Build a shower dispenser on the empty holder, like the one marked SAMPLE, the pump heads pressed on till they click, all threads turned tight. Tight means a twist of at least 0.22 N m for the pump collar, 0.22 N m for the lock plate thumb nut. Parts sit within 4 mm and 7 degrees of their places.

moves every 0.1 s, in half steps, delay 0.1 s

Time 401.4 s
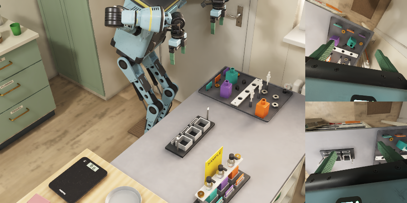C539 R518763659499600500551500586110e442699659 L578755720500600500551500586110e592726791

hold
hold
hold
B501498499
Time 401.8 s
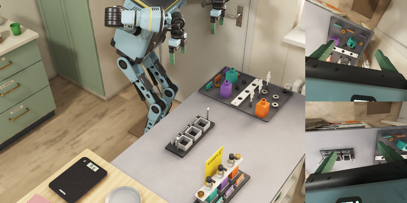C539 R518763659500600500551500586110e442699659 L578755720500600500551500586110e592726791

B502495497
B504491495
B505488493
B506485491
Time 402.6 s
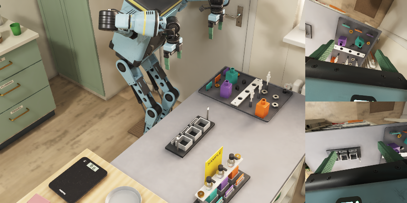C539 R510763645500600500555500583110e433699648 L573755703500600500555500583110e590726773

B512473484
B512470482
B512468481
B513467481
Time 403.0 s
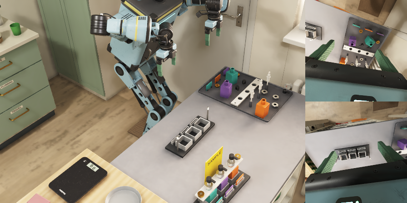C539 R500763630500600500560500580110e423699637 L566755684500600500560500580110e587726753

B514465480
B515463479
B515462478
B516462477
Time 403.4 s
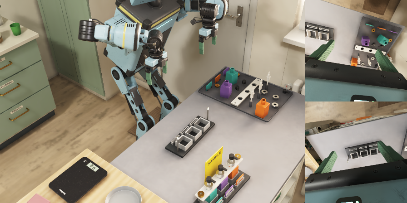C539 R487763611500600500565500576110e411699624 L556755661500600500565500576110e581726729

B516461477
B516461477
B516460477
B516460477
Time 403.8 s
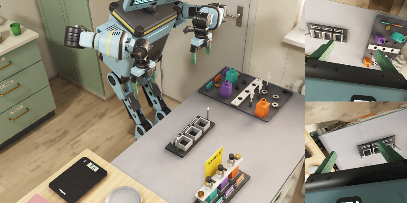C539 R471763593500600500570500571110e396699611 L544755638500600500570500572110e574726704

B515461477
B515462478
B515462478
B515463479
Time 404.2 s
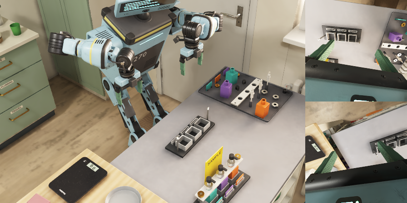C539 R456763578500600500574500567110e385699602 L532755619500600500574500567110e567726685

B514465479
B514466480
B513468481
B512470483
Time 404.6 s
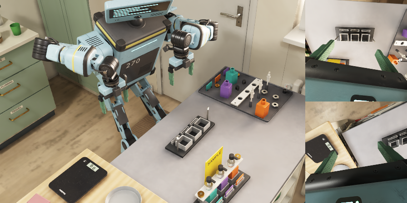C539 R440763563500600500578500562110e370699591 L518755599500600500578500563110e557726663

B511472484
B511474485
B510477486
B508480488
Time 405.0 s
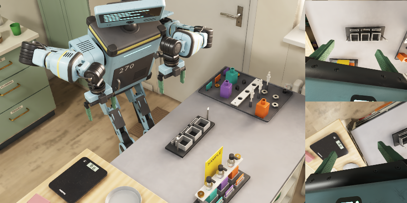C539 R426763552500600500581500558110e356699582 L506755583501600500581500558110e547726643

B507483490
B506485491
B505488493
B504491495
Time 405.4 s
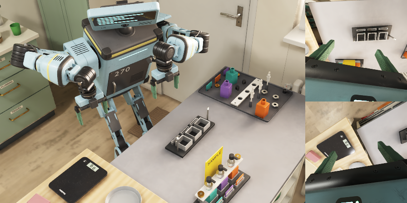C539 R419763547500600500583500556110e351699579 L499755576500600500583500556110e543726635

B503494496
hold
hold
hold
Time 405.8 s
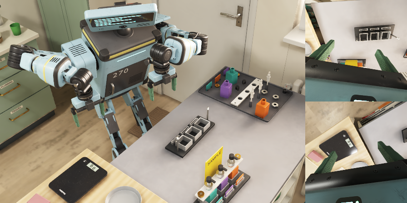C539 R417763545500600500583500555110e348699578 L497755573500600500583500555110e541726632

hold
hold
hold
L502500501
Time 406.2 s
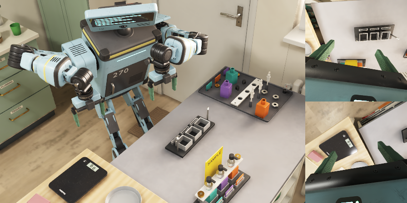C539 R417763545500600500583500555110e348699578 L497755574500600500583500555110e541726632

L508500502
L516502502500498500500
L526504503499498502500
L538504504499498502500
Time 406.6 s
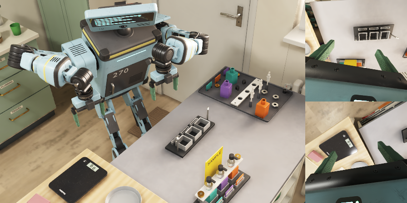C539 R417763545500600500583500555110e348699578 L501755574500600500583500556110e543727633

L547506509498496501500
L555508511498494501500
L562510515498494501500
L571512519499494502500
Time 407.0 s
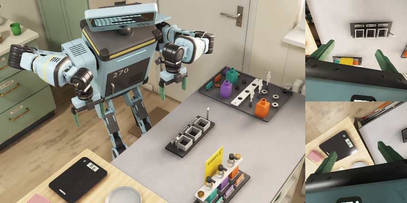C539 R417763545500600500583500555110e348699578 L513757576499600498581502559110e551729639

L579514523499494502500e550510546
L583516528498492501500e553508556
L588518536498492501500e555512564
L592522543497492503500
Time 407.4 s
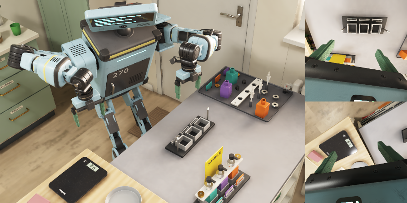C539 R417763545500600500583500555110e348699578 L531760582497600496577504563110e563731650

L594524550499490502500
L592528558499490502500
L591528564498490499500
L589530571500490500500e540516591
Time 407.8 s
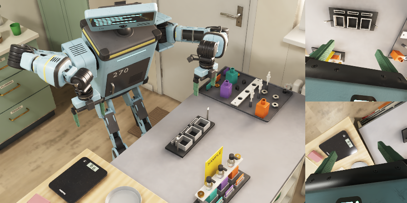C539 R417763545500600500583500555110e348699578 L551766595496600494572506569110e574737667

L585530578500490500500e534512596
L581530584500490500500e528516598
L576532589502490501500e521520601
L569530591502490499500e513514599
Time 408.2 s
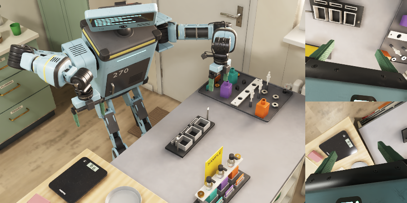C539 R417762545500600500583500555110e348699578 L569773613496600494567507574110e580740689

L560532593502490499500e507514599
L551528594502490499500e500512601
L545528595502490499500
L539524593502490499500
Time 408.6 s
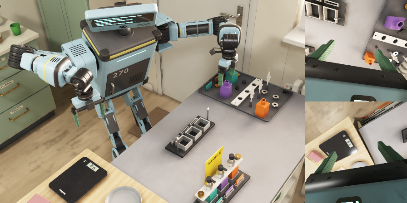C539 R417763545500600500583500555110e348699578 L581780633498600495561505579110e581743711

L532524591502490499500
L525522585502492499500
L520520582504492499500
L515516576504494499500
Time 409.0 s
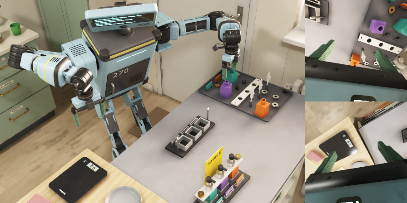C539 R417763545500600500583500555110e348699578 L587785652499600497556503583110e576744729

L511514569504494499500
L506512562502494499500
L503510552502496501500
L503508544502496501500
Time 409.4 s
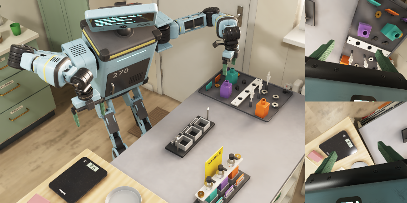C539 R417763545500600500583500555110e348699578 L588787666500600499553501585110e571744741

L500506537
L501504529502498499500
L499504518502498499500
L499502510
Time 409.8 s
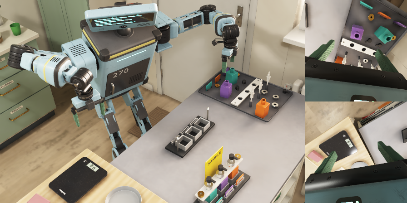C539 R417763545500600500583500555110e348699578 L588789673500600500551500586110e568744746

hold
hold
L501498498
L501490498
L500480500500500500460
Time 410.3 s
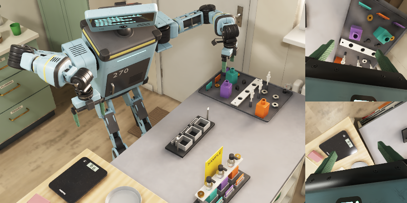C539 R417763545500600500583500555110e348699578 L588788673500600500551500586110e568744746

L500478500500500500460
L500486500500500500466
L500506500
L500530500
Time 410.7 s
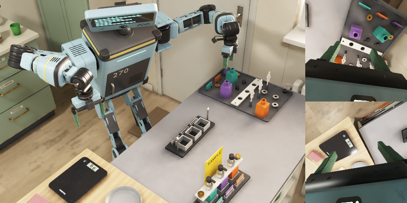C539 R417763545500600500583500555110e348699578 L588785673500600500551500586068e568743746

L500558500
L501576498
L501580498
L501570498498500501500
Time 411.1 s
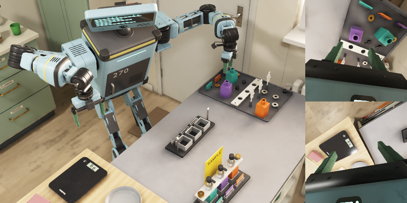C539 R417763545500600500583500555110e348699578 L588798673500600500551500586068e567744747

L501552498
L500536500
L500524500
L500514500
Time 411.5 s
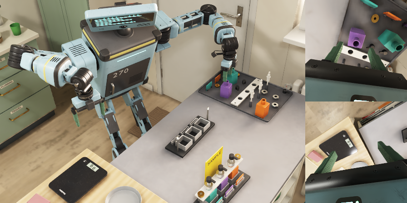C539 R417763545500600500583500555110e348699578 L588809673500600499551501586068e568744746

L500510500
L500506500
hold
hold
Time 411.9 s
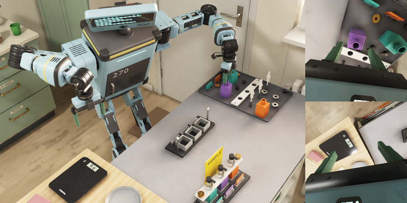C539 R417763545500600500583500555110e348699578 L589811672500600499551501586068e568745746

L500510500
L500520500
L500532500
L500540500
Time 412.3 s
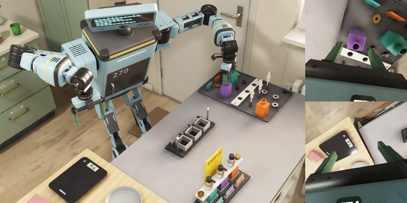C539 R417763545500600500583500555110e348699578 L589813672500600499551501586068e568745745

L498544499
L500542500
L500534500
L500524500
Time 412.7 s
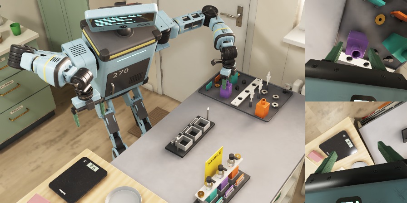C539 R417763545500600500583500555110e348699578 L588823672500600499551501586068e569746744

L500512500
hold
L500500500
L500500500500498500460
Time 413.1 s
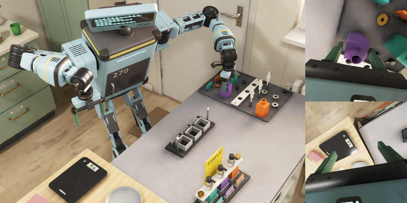C539 R417763545500600500583500555110e348699578 L589825672500600499551501586068e569746743

L500500500500498500460
L500500500500500500460
L500500500500500500490
L500500500500500500490
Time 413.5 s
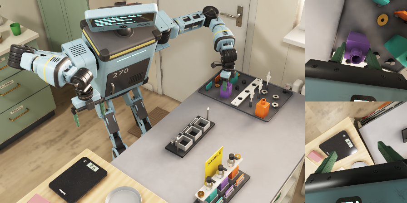C539 R417763545500600500583500555110e348699578 L589825672500600499550501587051e569746743

L500500500500500500490
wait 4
L500488500
L496472499
L484454491
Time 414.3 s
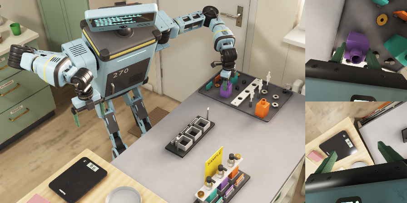C539 R417763545500600500583500555110e348699578 L588822672500600499550501586051e569746744

L467446485500502500500
L443452474500504500500
L421462464502504501500
L408474457502504501500
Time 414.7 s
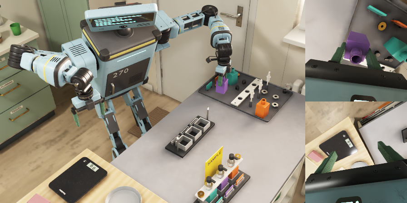C539 R417763545500600500583500555110e348699578 L579813668500600499552501586051e569745744

L402484455500504500500
L403490451499504502500e530512444
L407492446499504502500e533508424
L411490437499504502500e535510408
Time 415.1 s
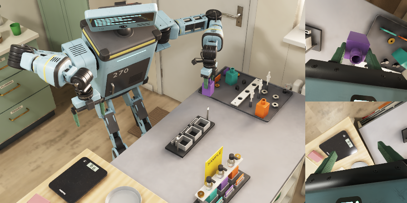C539 R417763545500600500583500555110e348699578 L555809656500600499554500584051e576748731

L417490430501506502500
L426490422502506501500
L436490413500504500500
L449490406498504501500
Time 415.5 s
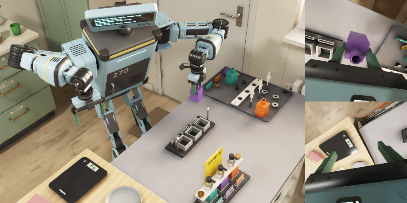C539 R417763545499600500583500555110e348699578 L541807642500600501557500582051e580751711

L463490399498504501500
L476490394500504500500
L488492391500506500500
L496492391e477494409
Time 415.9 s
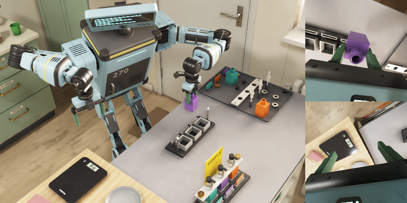C539 R417763545500600500583500555110e348699578 L533805617500600501560500580051e578753679

L500494392498504499500e471492414
L500498399498504499500e469496421
L499506409498504499500
L502512430
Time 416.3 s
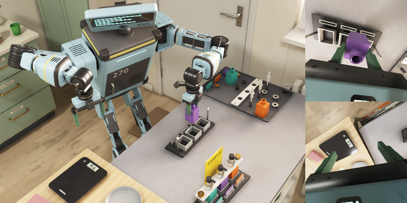C539 R417763545499600500583500555110e348699578 L533805595499600501562500578051e571752661

L502514453498502499500
L502516476
L501516490
L501512496
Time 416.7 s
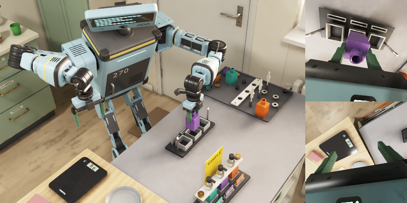C539 R417763545500600500583500555110e348699578 L533808588500600500563500578051e568754656

L501508498
hold
hold
hold
L502506501
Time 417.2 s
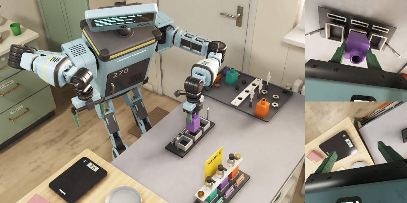C539 R417763545500600500583500555110e348699578 L533809588500600500563500578051e568754656

L504514501
L504520499
L502520499
L501518498
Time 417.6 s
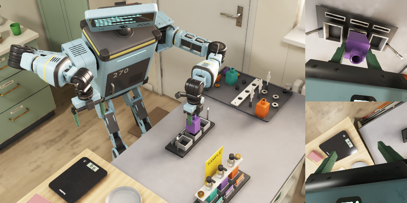C539 R417763545500600500583500555110e348699578 L533813587500600500563500578051e568756656

L500518500
L500522500
L500526500
L500530500
